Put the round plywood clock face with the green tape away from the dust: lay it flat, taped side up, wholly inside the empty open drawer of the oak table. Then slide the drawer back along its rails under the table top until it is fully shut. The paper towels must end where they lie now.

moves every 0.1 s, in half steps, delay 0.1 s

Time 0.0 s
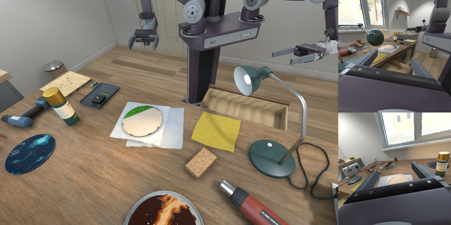C547 R457586436490507401401495510110e470518502 L618603422402507484486521597110e660549463

hold
R500504500 L500504500
R500518500e500518500 L500518500e500518500
R502534500e500536500 L500536500e500536500
R502546500e498548500 L502548500e500548500
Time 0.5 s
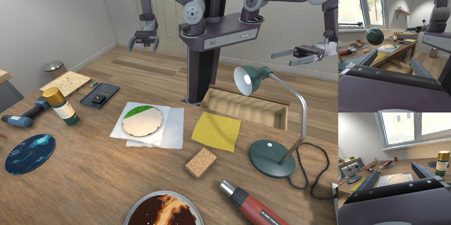C547 R456589436490507401401495510110e470520502 L618606422402507484486521597110e660550463

R500550500e494550503 L502550500e502550500
R500548502e496548503 L500548502e502548500
R500542502e500542500 L500542502e500542500
R500536500e504536499 L500536500e500538500
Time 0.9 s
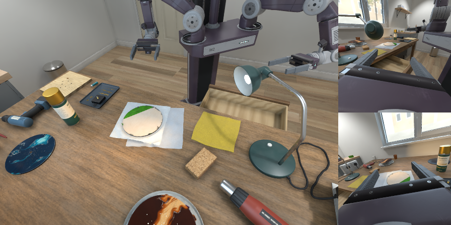C547 R457599436490507401401496510110e469530502 L618617422402507484486521597110e660561463

R502522500e510524496 L502522500e498526502
hold
hold
hold
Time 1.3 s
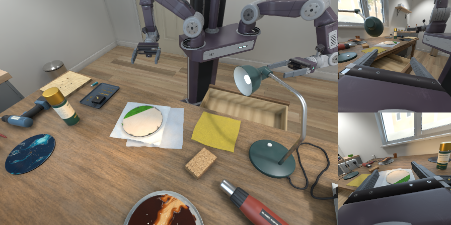C547 R457603436490507401401495510110e471535502 L618620422402507484486521597110e660566463

hold
hold
R497508482506500499500
R494516462514502498500
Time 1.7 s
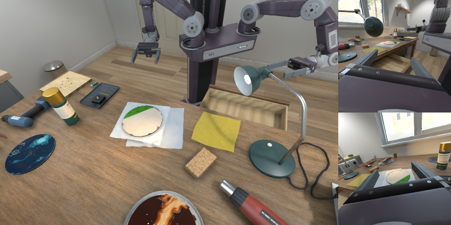C547 R457603435490507401401496510110e470535502 L618621422402507484486521597110e660566463

R491526443524502496500
R489532429530502495500
R489534421534504495500
R487534419536504494500
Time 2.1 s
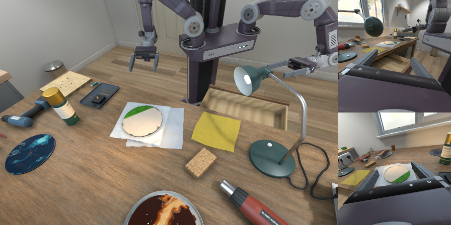C547 R454609422490525404401497510110e472531490 L618621422402507484486521597110e660566463

R487534419536504494500
R487534419534506495500
R487534419534506495500
R487534421536504494500
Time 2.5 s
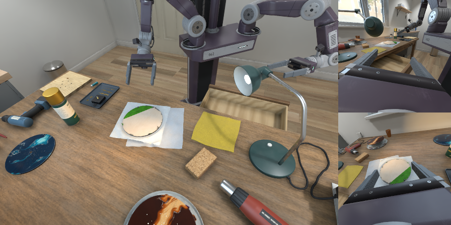C547 R451618402489551415401499512110e482525470 L618621422402507484486521597110e660566463

R488530425534504495500
R489526433530504495500 L500500502
R490520449522504498500
R490512465516504499500
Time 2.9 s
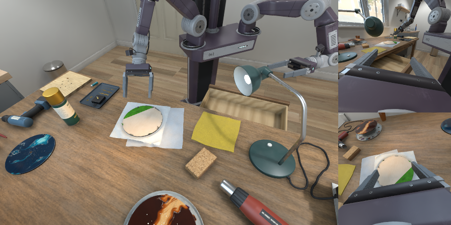C547 R449624389490567426401500513110e486526462 L618621422402507484486521597110e660566463

R495504483
hold
hold
hold
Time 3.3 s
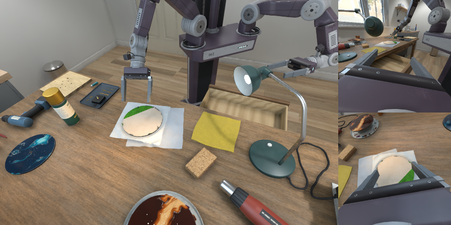C547 R449625386489571430401500515110e487527458 L618621422402507484486521597110e660566463

hold
hold
R501496504
hold
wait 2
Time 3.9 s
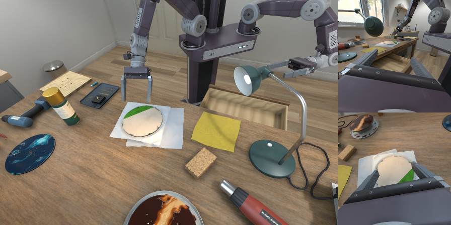C547 R449625386489570430401500515110e487527458 L618621422402507484486521597110e660566463

R497506478502500500460
R490512453502502500460
R484520428504506499460
R480524410504508499460
